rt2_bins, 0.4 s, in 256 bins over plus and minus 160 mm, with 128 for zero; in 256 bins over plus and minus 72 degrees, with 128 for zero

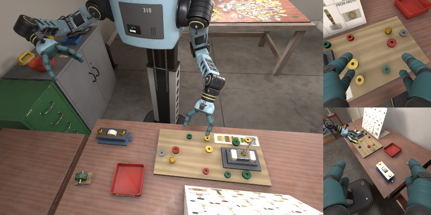R 388 -237 383, 24 80 -55, 92 -37 -12, 112, tips 19 -66 131, 19 66 131, -19 66 131, -19 -66 131. L 345 326 122, 65 -12 -75, -20 -98 -1, 90, tips 19 53 131, 19 -53 131, -19 -53 131, -19 53 131. Base. Camera 784 346 775, -59 -26 -76, -34 94 -6

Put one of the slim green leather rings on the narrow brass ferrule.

0 128 128 128 128 128 128 0 128 128 128 128 128 128 128 128 128 128 128 128 131 114 122 128 129 123 49 128 128 128 128 128 128 128 128 128 128 128 128 128 128 128
